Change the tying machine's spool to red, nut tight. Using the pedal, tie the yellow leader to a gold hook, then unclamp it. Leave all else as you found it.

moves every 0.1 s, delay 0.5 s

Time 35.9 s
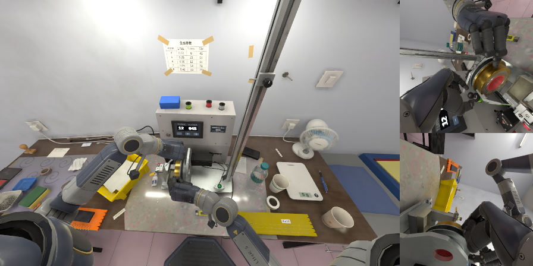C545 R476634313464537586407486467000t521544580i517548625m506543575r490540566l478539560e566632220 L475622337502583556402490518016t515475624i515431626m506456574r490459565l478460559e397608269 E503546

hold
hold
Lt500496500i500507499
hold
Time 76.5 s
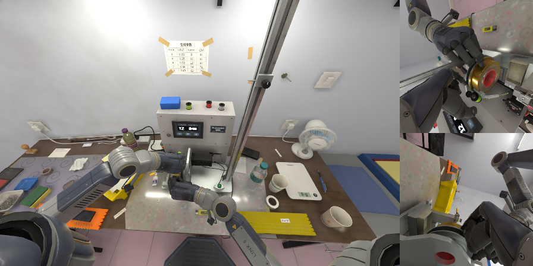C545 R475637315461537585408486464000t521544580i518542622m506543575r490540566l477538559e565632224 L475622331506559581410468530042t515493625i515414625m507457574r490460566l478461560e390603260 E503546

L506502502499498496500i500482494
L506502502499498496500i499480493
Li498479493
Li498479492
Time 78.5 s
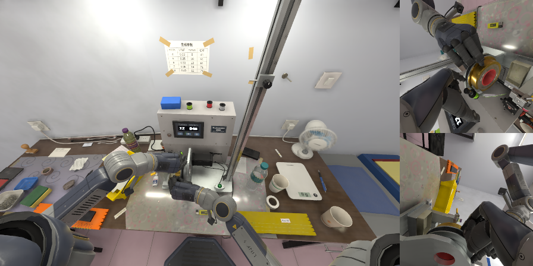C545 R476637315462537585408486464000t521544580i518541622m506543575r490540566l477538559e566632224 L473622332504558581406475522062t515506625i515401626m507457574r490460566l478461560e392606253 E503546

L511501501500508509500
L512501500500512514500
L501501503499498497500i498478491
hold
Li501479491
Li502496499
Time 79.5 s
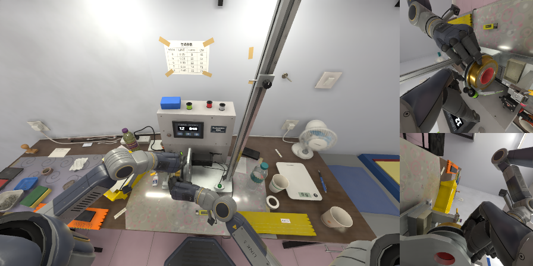C545 R475637315462537585408486464000t521544580i518542622m506543575r490540566l477538559e565632224 L472622332503558581408471525068t515506625i512390621m507457574r490460566l478461560e391604256 E503546

L501501503499498497500
L501501504500498497500
L502501503500497497500
L501502503499497497500
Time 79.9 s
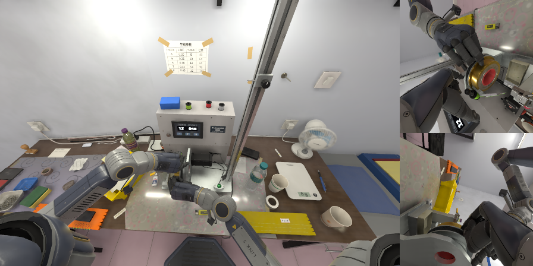C545 R475637315461537585408486464000t521544580i518543622m506543575r490540566l477538559e565632224 L473622332503558581408471525067t515507624i514393623m507457574r490460566l478461560e390605256 E503546

L501501503499498497500
L501501503500498497500
L501501503500498497500
hold
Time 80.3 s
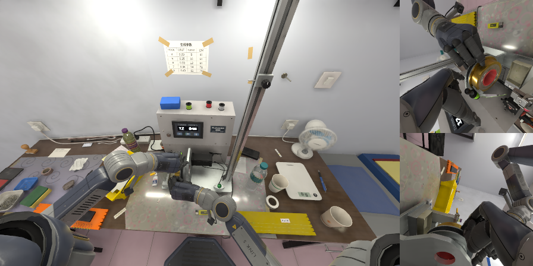C545 R475637315461537585408486464000t521544580i518543622m506543575r490540566l477538559e565632224 L473622332503558581406475522071t515512623i515395624m507457574r490460566l478461560e391606253 E503546

hold
hold
hold
hold
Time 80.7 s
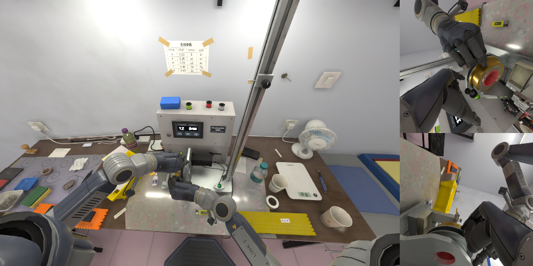C545 R475637315461537585408486464000t521544580i518542622m506543575r490540566l477538559e565632224 L473622332503558581404480518071t515512623i515395624m507457574r490460566l478461560e392608251 E503546

hold
L502501503500503504500
L503502502500508511500
L504502502500511516500
L504502503501513518500
L503503503501514519500i501499500
L503503503501514520500i502500500
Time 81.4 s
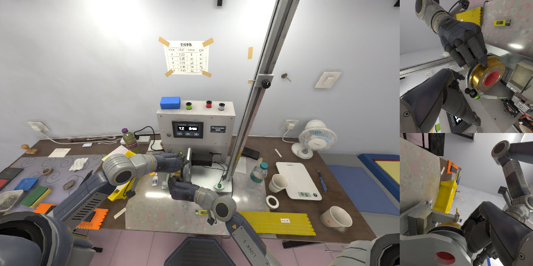C545 R475637315462537585408486464000t521544580i518542622m506543575r490540566l477538559e565632224 L472622332503558581403481517071t515512623i515395624m507457574r490460566l478461560e393609250 E503546

L501501503500498497500i503501501
Li504502501
L498501504i503501501
hold
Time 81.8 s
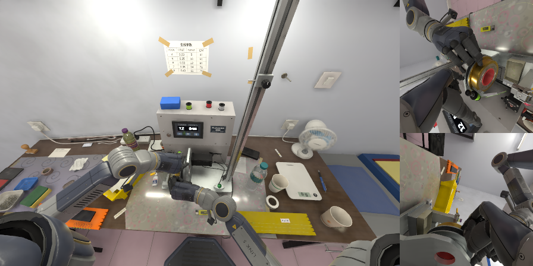C545 R475637315462537585408486464000t521544580i518542622m506543575r490540566l477538559e565632224 L474622332504558581413462532071t515512623i514394623m507457574r490460566l478461560e389601262 E503546

hold
L501502504499498499500
L500502504499497498500i501500500
L500502504500497497500
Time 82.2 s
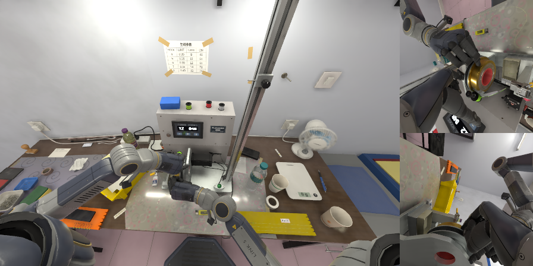C545 R475637315462537585408486464000t521544580i518543622m506543575r490540566l477538559e565632224 L474622331505558581416458535071t515512623i515394624m507457574r490460566l478461560e389600265 E503546

L501501504500497497500i500501500
L501501504500497497500i499500500
L501502504500497497500
L501502504500497497500
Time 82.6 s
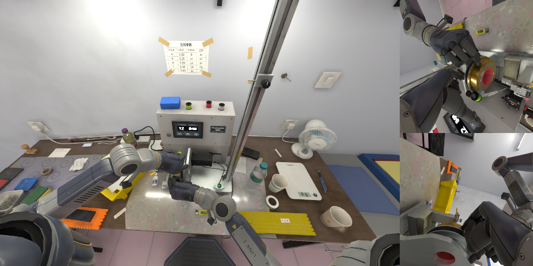C545 R475637315461537585408486464000t521544580i518542622m506543575r490540566l477538559e565632224 L474622331505558581416459534071t515512623i516394624m507457574r490460566l478461560e389600264 E503546

L501501504500497497500i499499500
L501501504499498497500
Li499500500
L501501503500499500500
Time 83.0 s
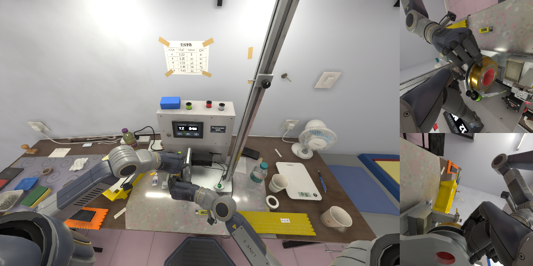C545 R475637315462537585408486464000t521544580i518542622m506543575r490540566l477538559e565632224 L474622331504558581412463531071t515512623i517396624m507457574r490460566l478461560e389602262 E503546

hold
hold
hold
hold
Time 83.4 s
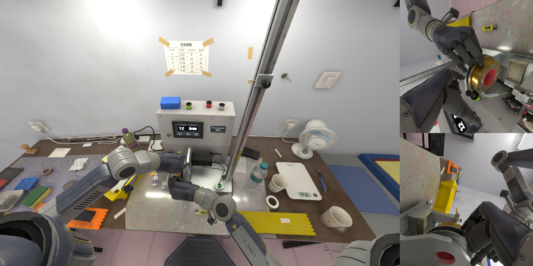C545 R475637315462537585408486464000t521544580i518542622m506543575r490540566l477538559e565632224 L474622332504558581410468528071t515512623i516395624m507457574r490460566l478461560e390604259 E503546

Li500499500
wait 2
L502500501
L502499499
L502499498
L503498497i500499500
L503498497
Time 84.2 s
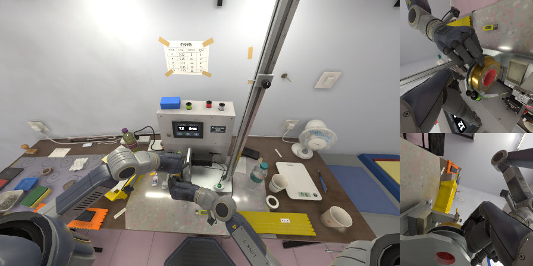C545 R475637315462537585408486464000t521544580i518542622m506543575r490540566l477538559e565632224 L474622331504558582409468527071t515512623i515395624m507457574r490460566l478461560e390604258 E503546

L502499498
hold
hold
hold
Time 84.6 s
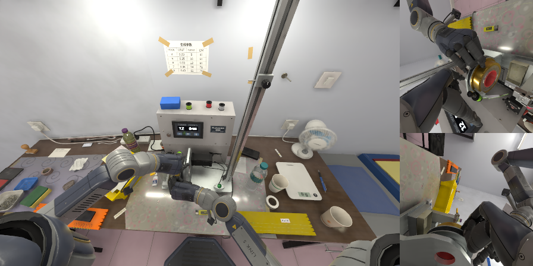C545 R475637315462537585408486464000t521544580i518542622m506543575r490540566l477538559e565632224 L474621330504558582409468527071t515512623i515395624m507457574r490460566l478461560e390604258 E503546

L502501503500503504500
L502501503500509512500
L501501503500513518500
L501501504501514519500
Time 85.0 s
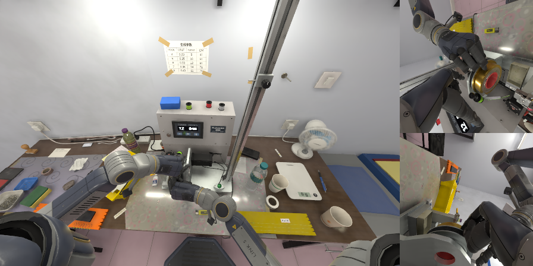C545 R475637315462537585408486464000t521544580i518542622m506543575r490540566l477538559e565632224 L475620328504558582409468527071t515512623i515394624m507457574r490460566l478461560e390604257 E503546

L501501503501515520500
L502501503501516521500
L501501503499499498500
Li504501501
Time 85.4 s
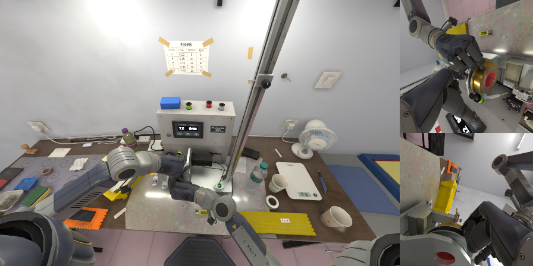C545 R475637315462537585408486464000t521544580i518542622m506543575r490540566l477538559e565632224 L475620328504558581417457535071t515512623i515394624m507457574r490460566l478461560e389601263 E503546

L498501502500496496500i503501501
hold
L502502504
hold
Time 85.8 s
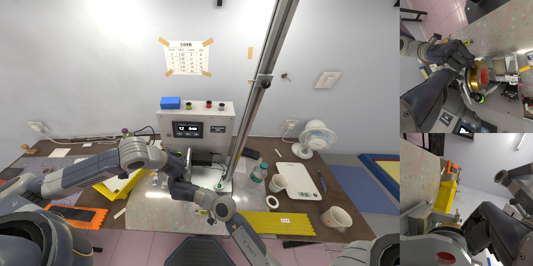C545 R475637315461537584408486464000t521544580i518543622m506543575r490540566l477538559e564632223 L476620328506558581439437549072t515512623i512394623m507457574r490460566l478461560e389588280 E503546

L501502503500499499500
L500502503500498498500
L501501503500498497500
L501501504499498497500
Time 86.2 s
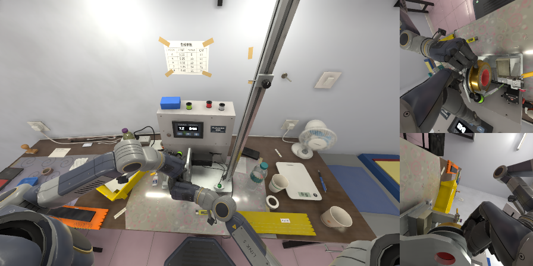C545 R475637315462537585408486464000t521544580i518542622m506543575r490540566l477538559e565632224 L475620328505558581430444544072t515512623i515394624m507457574r490460566l478461560e388592275 E503546

L501501504499497497500
L501501503500497497500
L502501502500498497500i499500500
L501501503499498497500
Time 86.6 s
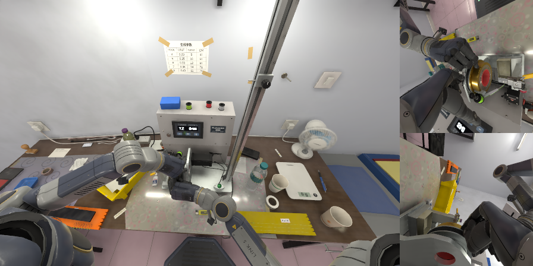C545 R475637315461537585408486464000t521544580i518542622m506543575r490540566l477538559e565632224 L475620328505558581428445543071t515512623i516394624m507457574r490460566l478461560e388593273 E503546

L501501503499497497500
L501501503500498498500
hold
hold
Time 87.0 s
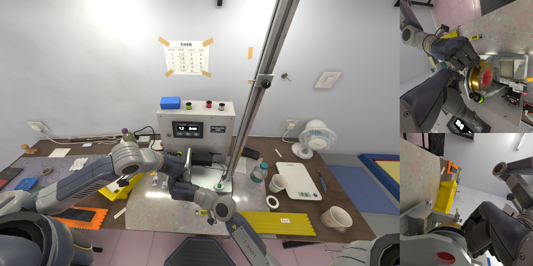C545 R475637315461537585408486464000t521544580i518542622m506543575r490540566l477538559e565632224 L475620328505558582424449540071t515512623i516395624m507457574r490460566l478461560e388595271 E503546

hold
hold
hold
hold
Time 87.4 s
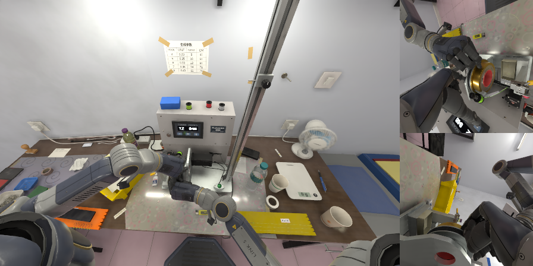C545 R475637315461537585408486464000t521544580i518542622m506543575r490540566l477538559e565632224 L475620328504558582421452538071t515512623i515395624m507457574r490460566l478461560e388597268 E503546

L501500501
L501498499
L501498498
L501498498
L501498498
L501498499
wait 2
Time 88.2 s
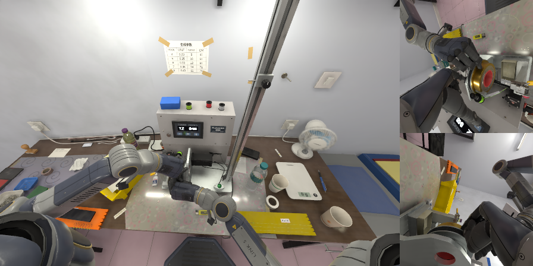C545 R475637315461537585408486464000t521544580i518542622m506543575r490540566l477538559e565632224 L475619326504558582421452538071t515512623i515395624m507457574r490460566l478461560e388597268 E503546

L501501503
hold
L501501503500501501500
L501501503500505507500
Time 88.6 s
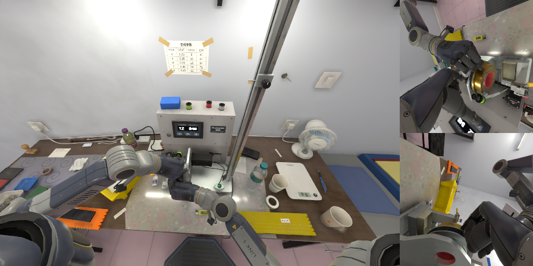C545 R475637315461537585408486464000t521544580i518542622m506543575r490540566l477538559e565632224 L475618325504558582421452538071t515512623i515395624m507457574r490460566l478461560e388597267 E503546

L502501503500510514500
L502501503500513518500
L501501503501513518500
L501502503501513517500
L501502503500513517500
L500501503500513518500
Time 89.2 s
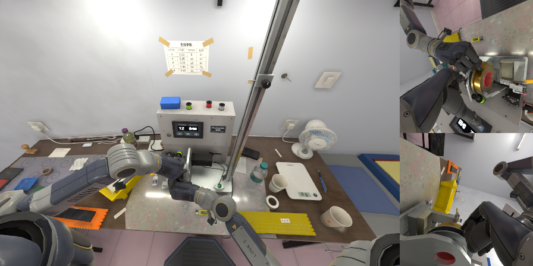C545 R475637315462537585408486464000t521544580i518542622m506543575r490540566l477538559e565632224 L475618325505558582427446542071t515512623i515395624m507457574r490460566l478461560e388595270 E503546

L500501502501513518500
L501501503499498497500i502498500
hold
Li502498499
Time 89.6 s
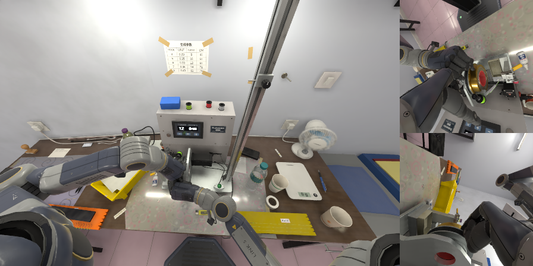C545 R475637315462537585408486464000t521544580i518542622m506543575r490540566l478539560e565632224 L475618325506558581454429553071t515512623i514395624m507457574r490460566l478461560e390584284 E503546

Li501497499
hold
Li500495498
L501502502500499499500i500495498
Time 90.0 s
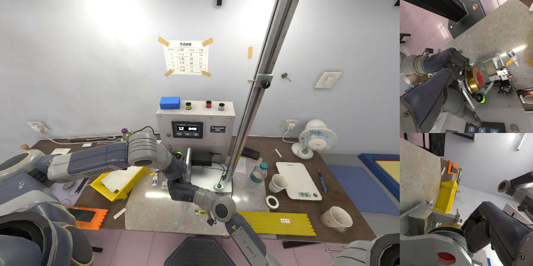C545 R475637314462537585408486464000t521544580i518543622m506543575r490540566l478539560e564632223 L475618325506559581462426556071t515512623i515396624m507457574r490460566l478461560e392578291 E503546

L501501502500498497500
L501501502500497497500i500495498
Rl500501500 L501501502500497497500i500495498
L502501502500498497500i500495498
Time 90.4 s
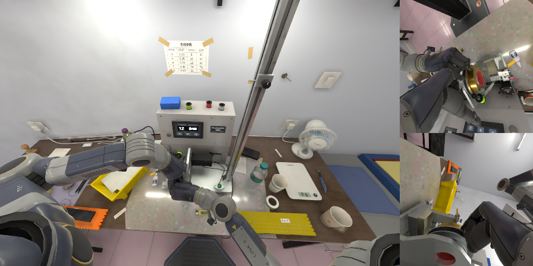C545 R475637315461537585408486464000t521544580i518542622m506543575r490540566l478539560e565632223 L475618325506559581462427556070t515512623i516396624m507457574r490460566l478461560e392580289 E503546

L502501502500498497500
Rl500500501 L501501502500498497500
L501501503499498497500i499495498
L501501503499498497500
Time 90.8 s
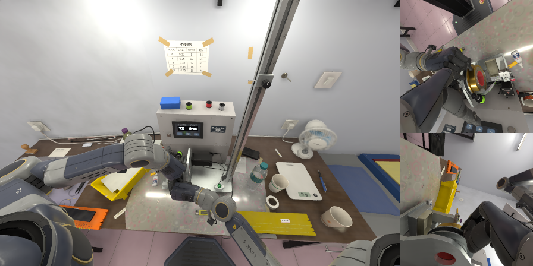C545 R475637315461537585408486464000t521544580i518542622m506543575r490540566l478539559e565632223 L475618325505558581457428555071t515512623i516396624m507457574r490460566l478461560e391581288 E503546

L501501503500498498500
Li500499499
L502501502
Rl499499500 Li500499500
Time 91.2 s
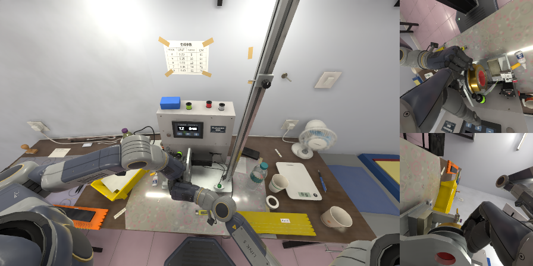C545 R475637315461537585408486464000t521544580i518542622m506543575r490540566l478539559e565632223 L475618325506558581452430553071t515512623i516394624m507457574r490460566l478461560e390583285 E503546

L501501503i500498500
hold
Li501501501
Li501501501
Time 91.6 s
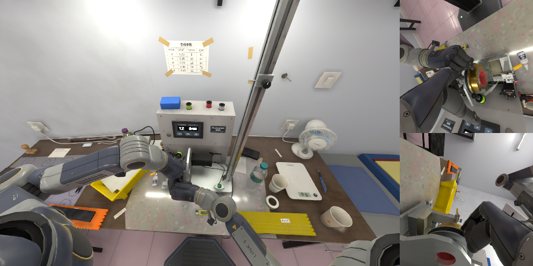C545 R475637315461537585408486464000t521544580i518542622m506543575r490540566l478539560e565632223 L475618325505558581449432552072t515512623i515393623m507457574r490460566l478461560e390584284 E503546

Li500501501
hold
Li500501500
Rl500501500 L501501502
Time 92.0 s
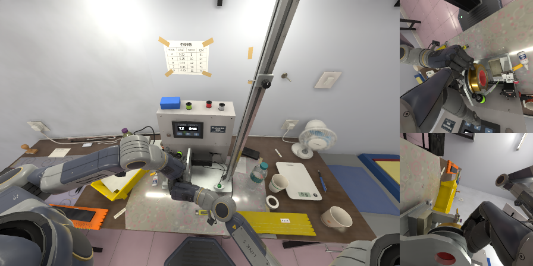C545 R475637315461537585408486464000t521544580i518542622m506543575r490540566l478538560e565632224 L475618325505558581449432552072t515512623i515393623m507457574r490460566l478461560e390584284 E503546

L501500500
L501499498
L501498497
L501498497i501498499
L500498497
L500499497i501497499
Rl500499501 L501500498
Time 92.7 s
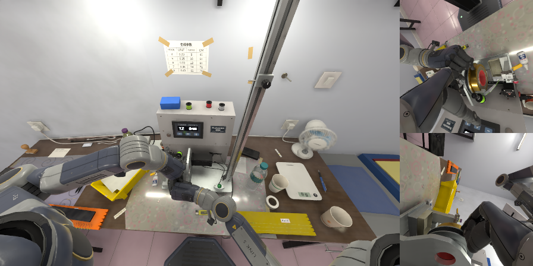C545 R475637315461537585408486464000t521544580i518542622m506543575r490540566l478539559e565632223 L475617325505558581449431552071t515512623i515396624m507457574r490460566l478461560e390584284 E503546

Li501498499
Li501499500
Li501500500
Rl499500500 L501501501499501501500i501501501
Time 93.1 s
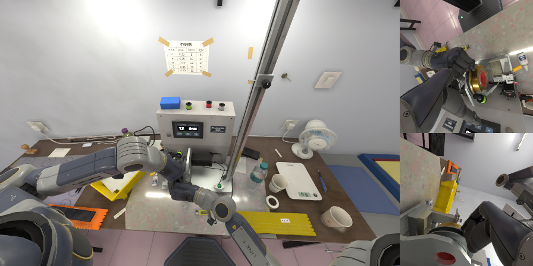C545 R475637315462537585408486464000t521544580i518542622m506543575r490540566l478539559e565632223 L475616323505558582449431552070t515512623i515397624m507457574r490460566l478461560e389584284 E503546

L501501501500505506500i501502501
L501502501500509511500i502502501
Rl499499499 L501501503499498498500
hold
hold
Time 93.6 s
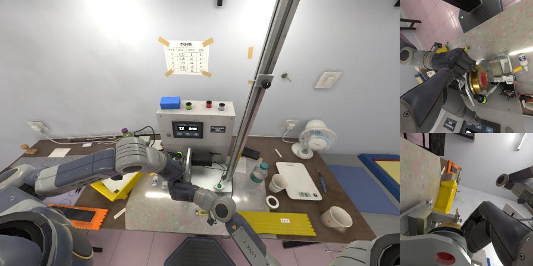C545 R475637315462536585408486464000t521544580i518542622m506543575r490540566l478539560e565632223 L475616322505558582449431552069t515512623i515399624m507457574r490460566l478461560e389584283 E503546

Li501500500
L501501503500501501500
L501501503500500500500
L501501503500495494500
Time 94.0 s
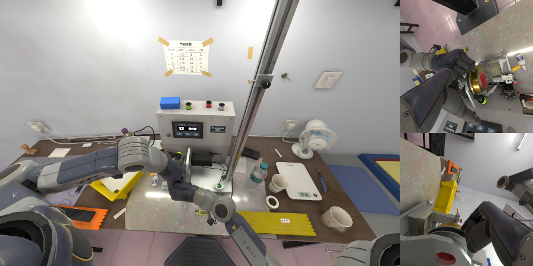C545 R475637315462537585408486464000t521544580i518542622m506543575r490540566l478539560e565632223 L474616322505558581450431553068t515512623i516402626m507457574r490460566l478461560e390582286 E503546

L501501502499491488500
L501501502499490485500i499498500
Rl501501500 L501501503499489485500i498494499
L502501503499489485500i499494498
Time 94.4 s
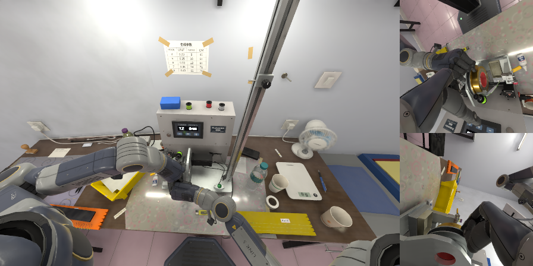C545 R475637315462537585408486464000t521544580i518542622m506543575r490540566l477538560e565632223 L475616322505558581451431552067t515512623i516402626m507457574r490460566l478461560e390583284 E503546

L502501503499490486500
L501501503499494491500
Li500496499
L502501503
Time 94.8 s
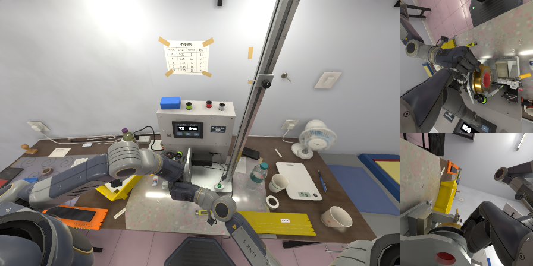C545 R475637315462537585408486464000t521544580i518542622m506543575r490540566l477538559e565632224 L474616322505558582432442545069t515512623i516400626m507457574r490460566l478461560e388590276 E503546

hold
hold
L501503505
L501504507
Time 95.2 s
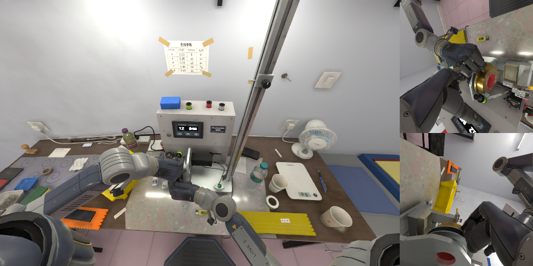C545 R475637315462537585408486464000t521544580i518542622m506543575r490540566l478539559e565632224 L474616322505557582419455536069t515512623i516398625m507457574r490460566l478461560e388598264 E503546

L502505507
L502505507
L501504508
L501504508
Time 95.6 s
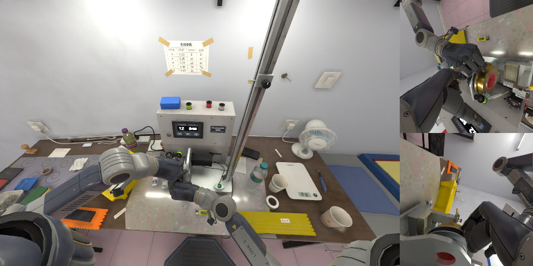C545 R475637315461537585408486464000t521544580i518542622m506543575r490540566l478539559e565632224 L475616322505557582419455537071t515512623i516395624m507457574r490460566l478461560e388598264 E503546

L502504507
L502505507
L502505508
L502504508
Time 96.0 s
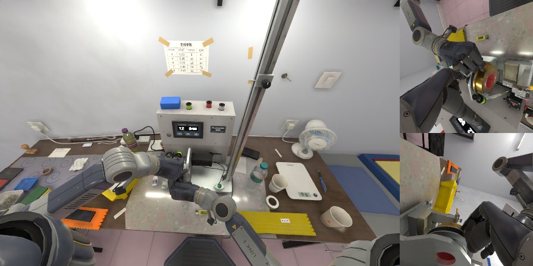C545 R475637315461537585408486464000t521544580i518542622m506543575r490540566l478539559e565632224 L475617324505557582419455537071t515512623i516395624m507457574r490460566l478461560e388599264 E503546

L501504507
L501505507
L502505507
L502504507
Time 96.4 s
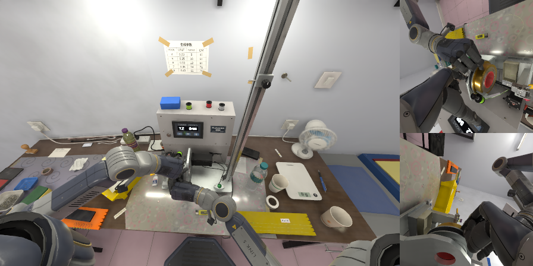C545 R475637315461537585408486464000t521544580i518542622m506543575r490540566l478539559e565632224 L475619326505557582419455537071t515512623i516395624m507457574r490460566l478461560e388599265 E503546

L501504507
L501505507
L502505507
L502504507
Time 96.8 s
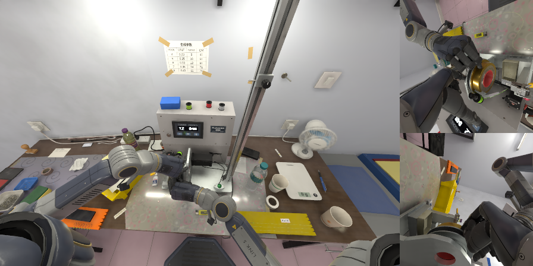C545 R475637315461537585408486464000t521544580i518542622m506543575r490540566l478539559e565632224 L475621328505557582419455537071t515512623i516395624m507457574r490460566l478461560e389600265 E503546

L501503506
L501502505
hold
L501502505500499501500
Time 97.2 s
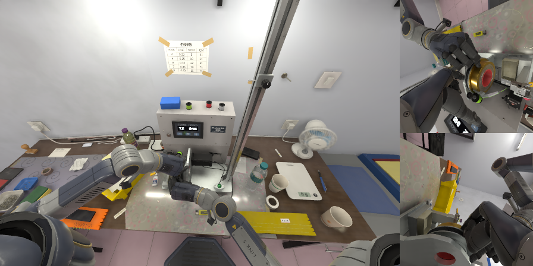C545 R475637315461537585408486464000t521544580i518542622m506543575r490540566l478539559e565632224 L475622330505557582419455537071t515512623i516394624m507457574r490460566l478461560e389600266 E503546

R506504516
hold
hold
Lt500496501i500504501
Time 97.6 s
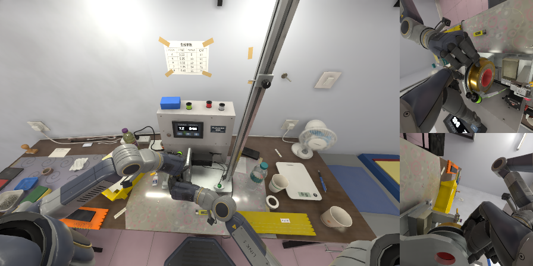C545 R475637315462537585408486464000t521544580i518542622m506543575r490540566l478539559e565632224 L475623331505558582419455537071t515512623i515394624m507457574r490460566l478461560e390600266 E503546

Li500505501
L501501504t500492501i500509502
Lt500493501i500506502
L500501505500500500500
Lt500496500
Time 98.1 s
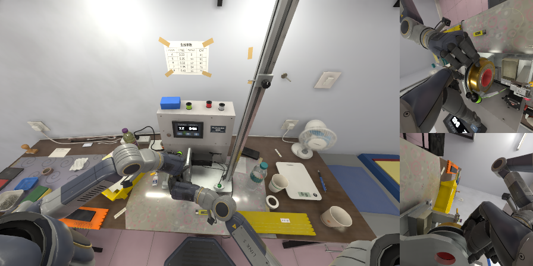C545 R475637315461537585408486464000t521544580i518542622m506543575r490540566l478539559e565632224 L475623331505558581419455537071t515512623i515394624m507457574r490460566l478461560e390600267 E503546

L500501504
Lt500497499
Lt500496500
Lt500495500
